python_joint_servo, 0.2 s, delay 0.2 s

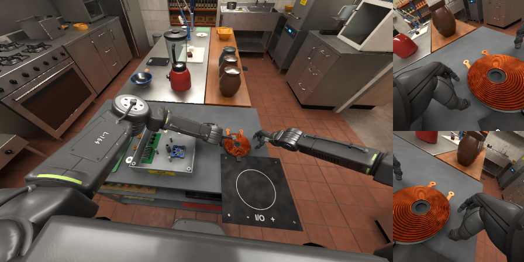R joints 73 61 -106 97 50 -27 67, 538 -263 46, -3 29 -96, 100 -1 -4, 31, tips 12 9 105, 13 70 105, 5 36 62, -8 34 55, -18 33 50. L joints 81 7 -117 85 38 -51 116, 534 -85 46, -2 -29 -96, -100 -4 4, 31, tips 12 -9 104, 13 -70 106, 5 -36 63, -9 -34 56, -18 -33 50. Torso joints 820. Base. Head 6 51. Camera 130 5 624, 62 6 -78, 10 -99 0
right.servo_j([1.281, 1.067, -1.850, 1.693, 0.878, -0.465, 1.168])
right.gripper.move(0.031)
right.move_thumb(0.012, 0.009, 0.105)
right.move_index(0.013, 0.070, 0.105)
right.move_middle(0.005, 0.036, 0.062)
right.move_ring(-0.008, 0.034, 0.055)
right.move_little(-0.018, 0.033, 0.050)
left.servo_j([1.414, 0.126, -2.044, 1.480, 0.659, -0.887, 2.030])
left.gripper.move(0.031)
left.move_thumb(0.012, -0.009, 0.104)
left.move_index(0.013, -0.070, 0.106)
left.move_middle(0.005, -0.036, 0.063)
left.move_ring(-0.009, -0.034, 0.056)
left.move_little(-0.018, -0.033, 0.050)
torso.move(0.820)
base.move(0.000, 0.000, 0.000)
head.move(0.100, 0.899)

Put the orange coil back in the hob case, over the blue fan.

right.servo_j([1.178, 1.012, -1.811, 1.633, 0.753, -0.429, 1.259])
right.move_index(0.013, 0.069, 0.105)
left.servo_j([1.305, 0.080, -2.013, 1.367, 0.595, -0.872, 2.004])
left.move_thumb(0.013, -0.009, 0.104)
left.move_index(0.012, -0.071, 0.106)
left.move_little(-0.018, -0.032, 0.050)
